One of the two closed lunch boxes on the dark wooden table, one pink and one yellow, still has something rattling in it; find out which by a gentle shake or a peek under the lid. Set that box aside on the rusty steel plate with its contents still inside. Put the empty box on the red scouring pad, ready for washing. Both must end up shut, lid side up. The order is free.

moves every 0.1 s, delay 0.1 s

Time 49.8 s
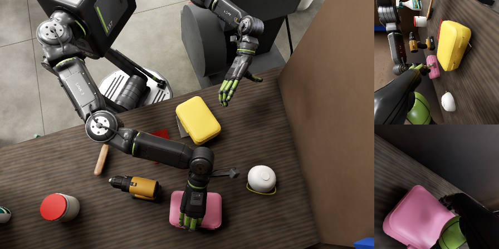C568 R501723265486599497494496400096t515484621i521610622m504609624r488609620l472603603e436671317 L545700359543567439584496554096t515536606i521371607m504370608r488369604l469376585e511682461

Rt500517504i500490504m500493501r500499500
Rt500510503i500493503m500495501
Rt500505501i500493502m500496501r500499500
R500499502
R499496502r500501500
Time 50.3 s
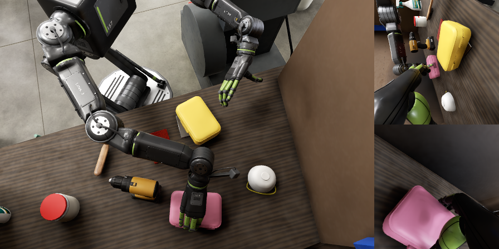C568 R501722265486599496494495400096t515483621i521612622m504609624r487609620l472603603e436670317 L545700359543567439584496554096t515536606i521371607m504370608r488369604l469376585e511682461

R499492503m500497500r500501500
R499489503t501506501
R499485501r500499500
R499483501t500510503i500496501m500497501l500497501
R499485501t499509503i500497501
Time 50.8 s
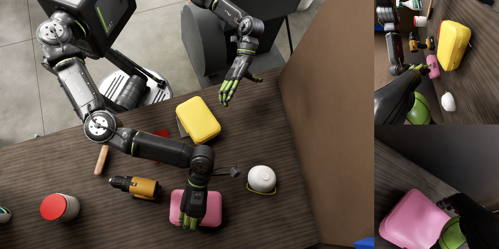C568 R501716265486599496495495400094t515493623i521599626m504604625r487609620l472600604e435668316 L545700359543567439584496554096t515536606i521371607m504370608r488369604l469376585e511682461

R500489502t500505502
R500494502t500503502i500501500
Rt500497500i500501499m500495500r500497502l500504499
Rt500503500
Rt500502499i500499499m500495500r500496501
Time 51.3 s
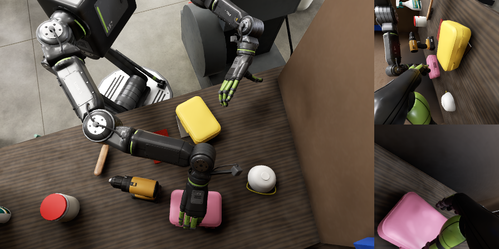C568 R501714265486599496494495400087t515497625i521599626m504599625r488606622l472603603e435667316 L545700359543567439584496554096t515536606i521371607m504370608r488369604l469376585e511682461

Rt500494499i500503500m500507500r500499500
Rt500482494i500517493m500518494r500510495l501510493
Rt500476490i500528483m500526487r500525483l499519485
Rt501477485i500522485m500524484l497519482
Rt501483487i500513489r500513490
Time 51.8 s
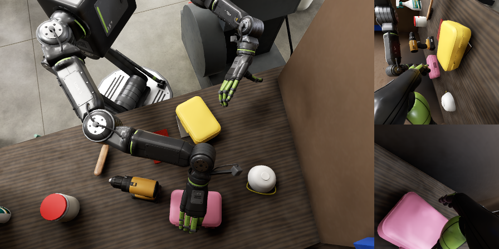C568 R501714265486599496494495400096t515472615i521623613m504624614r488626608l471619590e435667316 L545700359543567439584496554096t515536606i521371607m504370608r488369604l469376585e511682461

Rt498493493i500507494r500505496
Rt499497496l499503496
hold
hold
R500505504498500500500t500503503i500493505m500495504r500495504l501497503
R501513506496500500500t500504505m500494505
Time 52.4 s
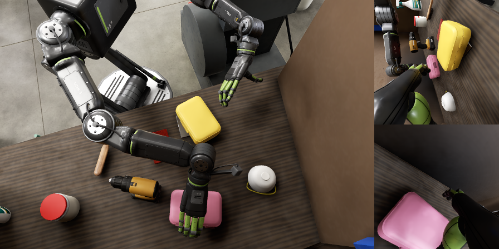C568 R501714265486599496494495400096t515464606i521630608m504630608r487631604l470623586e435667316 L545700359543567439584496554096t515536606i521371607m504370608r488369604l469376585e511682461

R500517505496500500500t500504504m500495504r500495504
R500517503t500504503m500497502r500497503
R499514502499500500500t500504501i500498501
R499510501t501500500i501500500
R499504501t500502501i500499500m500499500
